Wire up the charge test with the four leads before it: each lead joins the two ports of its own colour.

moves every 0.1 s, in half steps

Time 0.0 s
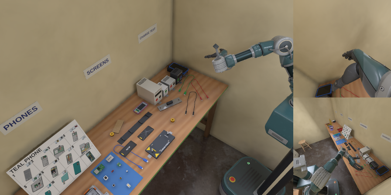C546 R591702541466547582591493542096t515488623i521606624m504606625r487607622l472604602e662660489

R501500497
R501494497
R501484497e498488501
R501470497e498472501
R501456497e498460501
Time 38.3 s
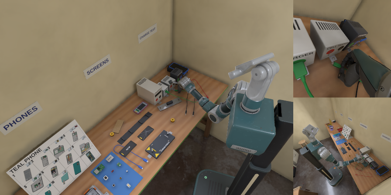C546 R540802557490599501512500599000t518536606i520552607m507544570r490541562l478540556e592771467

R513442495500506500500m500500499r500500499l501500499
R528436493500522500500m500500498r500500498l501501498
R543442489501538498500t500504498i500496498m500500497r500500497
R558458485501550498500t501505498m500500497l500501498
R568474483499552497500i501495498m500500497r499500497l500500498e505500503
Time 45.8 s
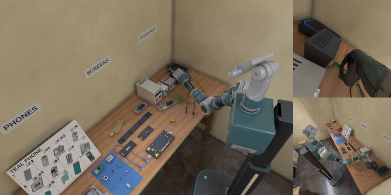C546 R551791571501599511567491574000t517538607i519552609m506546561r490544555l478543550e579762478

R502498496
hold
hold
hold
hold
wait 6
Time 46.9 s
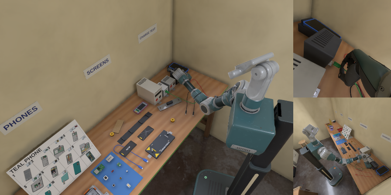C546 R551791571501599511567491573000t517538607i519552609m507545562r490543555l478542550e580762478

hold
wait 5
R502496496504498495500t502511494i503489492r500500501l500500501
R503496495509496491500t502509495i502491493
R503498495512496488500t502507496i502492494
R503500495515496487500t501506497i501493495
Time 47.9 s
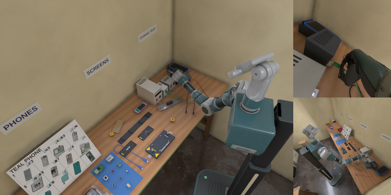C546 R551791571507598517565483574000t517537607i519552609m507545562r490543556l478542551e581763477

R500500496515496487500i501494496m500500501
R500498496513496486500t501505497m500500502
R500498496511498490500t501505498r500499501l501499501
R502498496508498493500t501504498i501495497m500500502r500499502l501499502
Rm500499503r500499502l501499502
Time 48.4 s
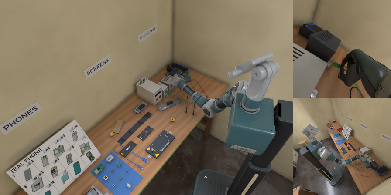C546 R551791571515595527561470574000t517537607i519552609m507545564r490542558l478541552e583764475

R501498498r500499502l501499502
Rr500499502
Rm500500502l500500501
Rl500500501
hold
hold
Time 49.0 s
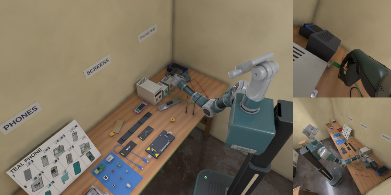C546 R551791571515595527560470574000t517537607i519552609m507544568r490541560l478540554e583764475

R494496504503500504500
R489494508504500506500
R489496510
R493498506
R495498502
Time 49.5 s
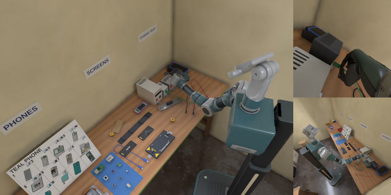C546 R549791573513595528561470573000t517537607i519552609m507544568r490541560l478540554e581763476

R496496500
R496496500
hold
Rt501505497i501494496m500500499
Rr500501499l500501499
Rt501506497m500501498r500501498l500501498
Ri501493496m500501498
Rm500500497r500501498l500501498
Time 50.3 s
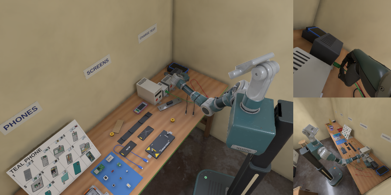C546 R549791573513595528561470573000t517537607i519552609m507545565r490542558l478541553e581763476

Rm500500497r500501498
Rt502509495i502491494m500500499
R492496503500502500500t503516491i504485489m500500501r500499500l501499501
R488496507500504500500t504523485i505479483
R483494508502504501500t505524484i506478481m499500500r499500500l501500500
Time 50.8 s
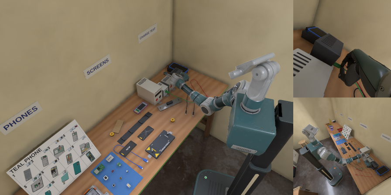C546 R548790573514595527563470572000t516538607i519552610m507544565r490542557l479541552e580762477

R482496509502504501500m500501499l500501499
R481496511t505523484i506477480r500501499
R481496513m500500499
R484496510i506477479m500500499
hold
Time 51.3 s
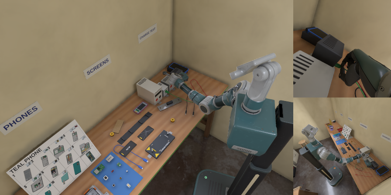C546 R547790574514595527564470570000t515539607i519552610m507545563r490543556l478542551e577760479

R484496510
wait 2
R496498505t505520486i505479482m500500501
R505500498t504510493i503490490m500500502r500498503l501498502
R508500497500500500500t502498499i500504496m500500506r500498507l501498506
R507496494t502493501i499509498m500499506r500498508l501498507
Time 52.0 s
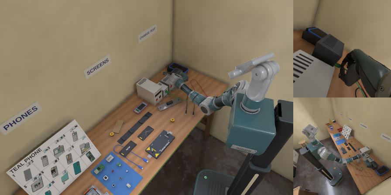C546 R547791574514595528564470571000t516539605i519554608m507545565r490541560l479540554e579761478

R513476482500498500500t502492501i499510499l500499505
R523458466499490502500t501494501m500500503r500499503e535522483
R526454455497474505500t500499500i500502501l500500501e560534471
R523460451498458508500t500497500i500503501m499499505r500500501l500500501
R515468450500450513500
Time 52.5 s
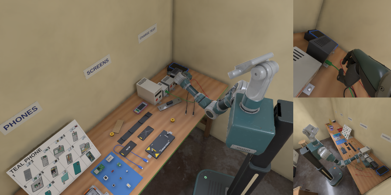C546 R551783566506596528552473581007t518531607i518563608m506544572r490540566l479539559e590768472

R511472448501448516500
R510478447500448520500
R510482447497448521500
R507486448497448521500e592506475
R505490447496448518500
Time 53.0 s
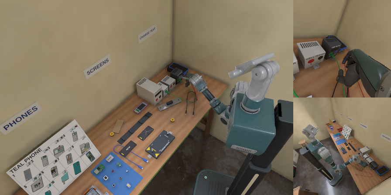C546 R553778554480595524518479596010t518529607i518566608m506543575r490540566l478539559e612773462

R505492447493448514500
R502494445490446511500
R499498446491446505500
R499502446492446498500
R497504445494446493500
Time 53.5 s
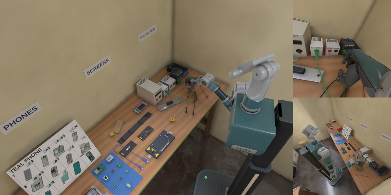C546 R552777539465594502469486594010t518529607i518566608m506543575r490540566l478539559e633769462

R495506445496446489500
R494510446501446485500
R494512448503446484500
R492516447506448483500
R492520447508448484500
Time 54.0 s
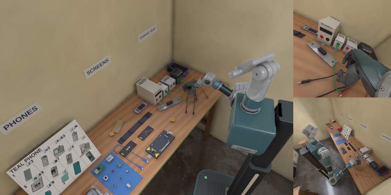C546 R552780525480598490428493569010t518529607i518566608m506543575r490540566l478539559e645760470

R494524448508448484500
R495530451507448486500
R495536455505452489500
R495540460502460492500
R497540470500476496500
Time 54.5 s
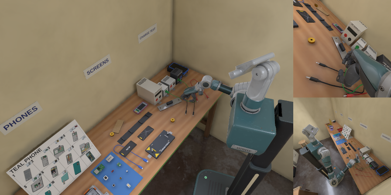C546 R551789513496599490405500532010t518529607i518566608m506543575r490540566l478539559e649754477

R497534479500490500500
R500526487
R500516491500500500500
R500508496
hold
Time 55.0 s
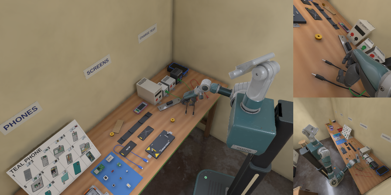C546 R551795510497599490404500527010t518529607i518566608m506543575r490540566l478539559e650755475

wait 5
R498500499
hold
hold
hold
R495504487500498500500
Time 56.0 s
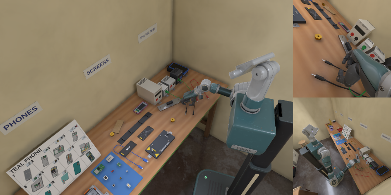C546 R550795510497599490404500527010t518529607i518566608m506543575r490540566l478539559e649755476

R490512475500496500500
R487522467
R488530470500496500500
R491534478
R495532487502498501500
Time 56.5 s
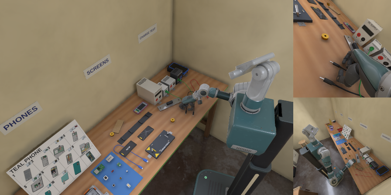C546 R548802504498599489403500524010t518529607i518566608m506543575r490540566l478539559e648757473

R499520493502498501500
R500508496
Rt500505500i500495500
hold
Ri500495500
